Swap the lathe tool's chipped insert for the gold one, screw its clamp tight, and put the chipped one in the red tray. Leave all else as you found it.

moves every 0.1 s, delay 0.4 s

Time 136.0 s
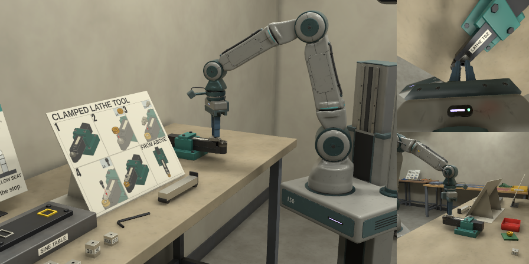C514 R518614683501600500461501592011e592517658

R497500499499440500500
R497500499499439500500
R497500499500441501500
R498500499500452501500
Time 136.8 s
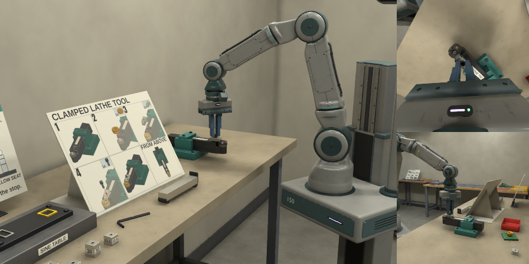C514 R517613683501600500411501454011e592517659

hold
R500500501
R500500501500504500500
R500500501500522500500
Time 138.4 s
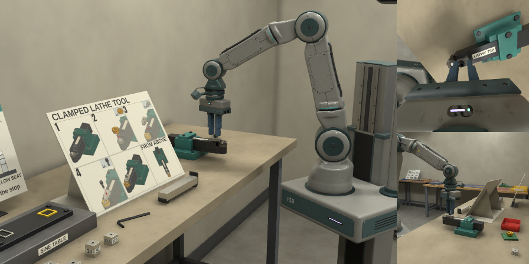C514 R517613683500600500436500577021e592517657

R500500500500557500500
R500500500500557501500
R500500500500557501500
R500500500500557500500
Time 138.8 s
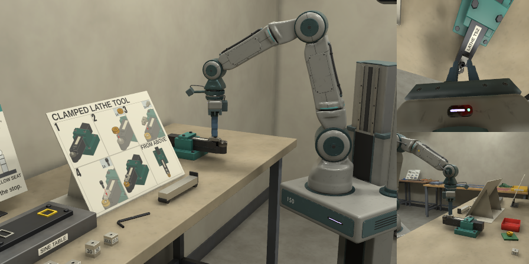C514 R517613683500600500510500600021e592517657

R500500500500557500500
R500500500500557500500
R501501500500557500500
R500501500500557500500
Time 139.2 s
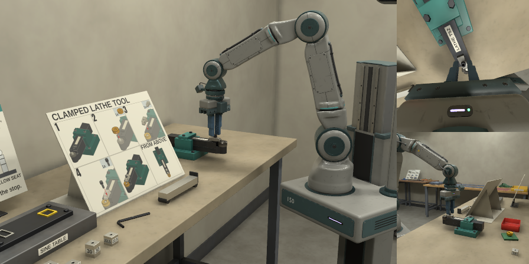C514 R517613683500600500578500562021e592517657

R500501500501557500500
R500500500501556500500
R500501500500556501500
R500501500500557501500
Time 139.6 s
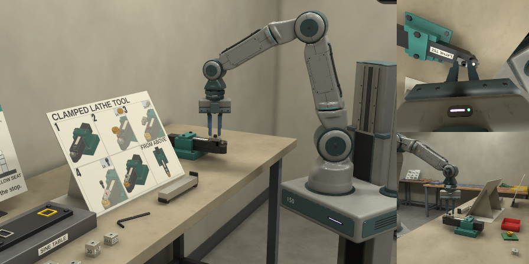C514 R517613683500600500599499487021e591517656

R500501500500554500500
R500501500500535500500
hold
R500499500
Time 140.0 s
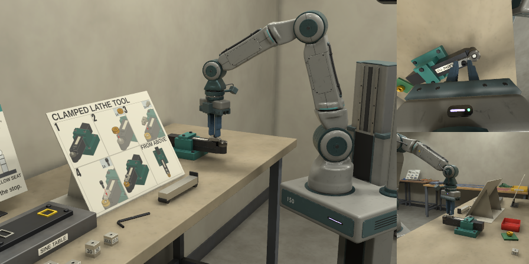C514 R517613683500600500560500420021e591517655

R500499500501500500479
hold
R500500500500500500500
hold
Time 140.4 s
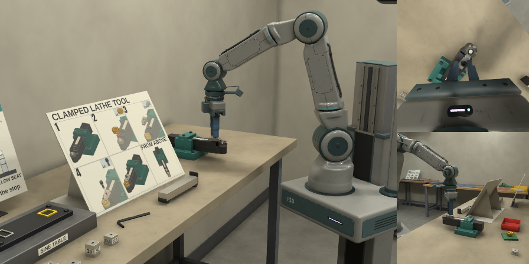C514 R517614683500600500523500403021e591517655

hold
hold
R500500502500477500500
R500500502500454500500
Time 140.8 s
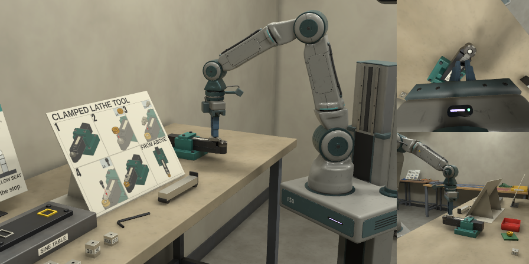C514 R517613682500600500523500403011e591517654

R499500502500441500500
R499500502500440500500
R499500502500440500500
R499500503500440500500
R498500503500439500500
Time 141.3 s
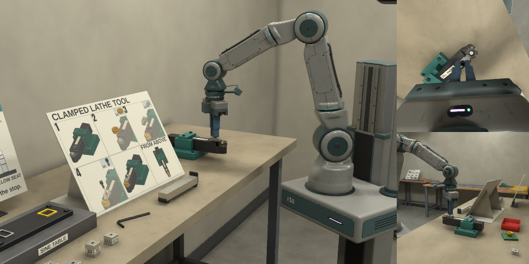C514 R517613682500600500550499414011e591517655

R498500503501439500500
R498500503501440501500
R497500503500440501500
R497500503500440501500
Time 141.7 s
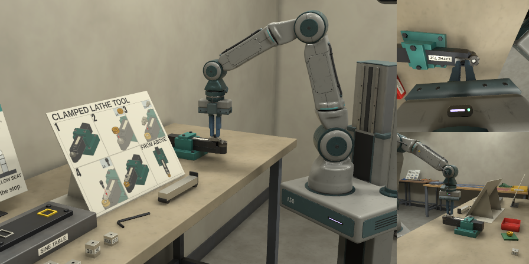C514 R517613682501600499598499479011e591517655

R497500503500440501500
R496500503500440501500
R496500502500439501500
R496500502500439501500
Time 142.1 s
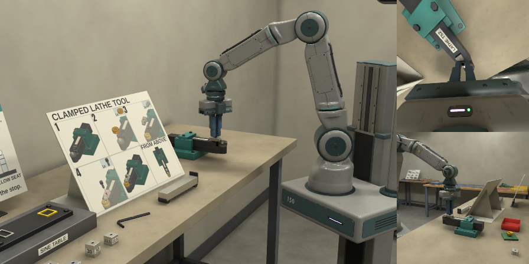C514 R518613682501600499581499558011e591517656

R496500502500440501500
R496500501500440501500
R496500500500440501500
R496500500500439501500
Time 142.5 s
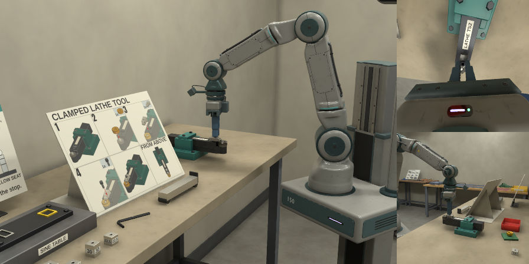C514 R518613682501600499511501599011e592517657

R496500500500439501500
R496500500499440501500
R497500499499440501500
R497500499499440501500e502500505
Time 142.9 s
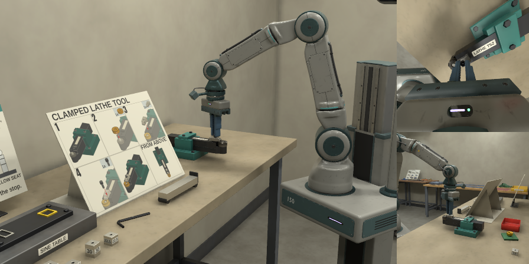C514 R518613683502600500434501575011e592517658

R497500499500441500500
R498500499500452500500
R498500499499466500500
R498500499499481501500
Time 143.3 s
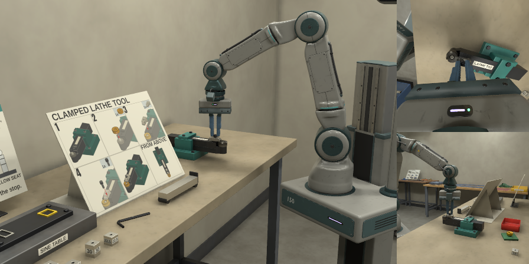C514 R517613683501600500400501502011e592517658

R498500499500492501510
hold
R500500500500504500500
R501500501499522500500
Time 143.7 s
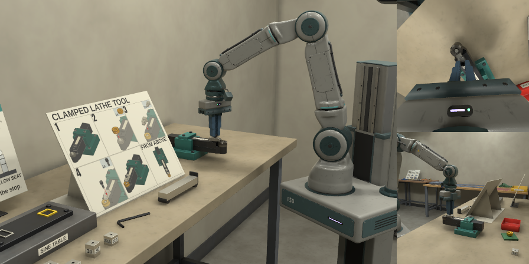C514 R517613683501600500420501440011e592517659

R500499501500543500500
R500499500500554500500
R500499500500556500500
R500499500500557500500
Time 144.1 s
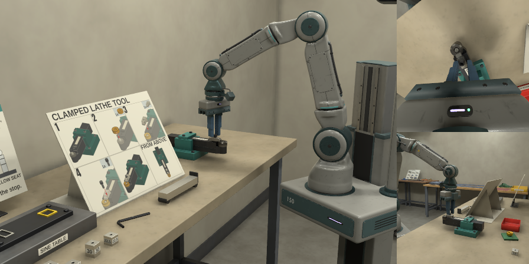C514 R517613683500600500423500436021e592517659

R500499500501557500500
R500499499501557500500
R500499500500557501500
R500500500500557501500
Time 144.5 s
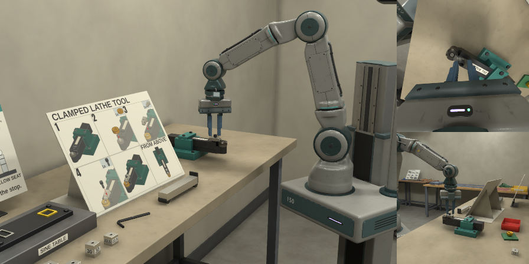C514 R517613683500600500400500497021e592517659

R500500500500557500500
R500500500500557500500
R500500500500557500500
R501500500500557500500
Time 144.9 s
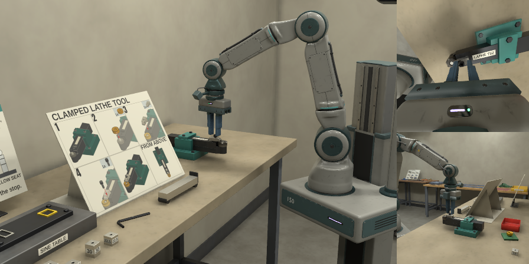C514 R517612683500600500429500570021e592517658

R500500500500556500500
R500500500500556500500
R500500500500557500500
R500500500501557500500
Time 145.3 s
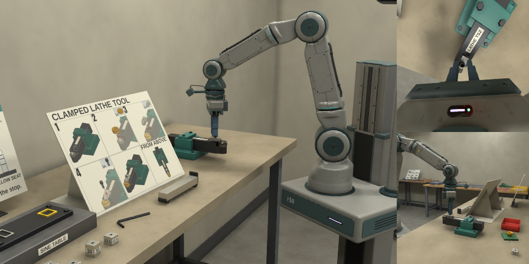C514 R517613683500600500501500600021e592517657

R500500500501557500500
R500500500500557501500
R500500500500557501500
R500501500500557500500
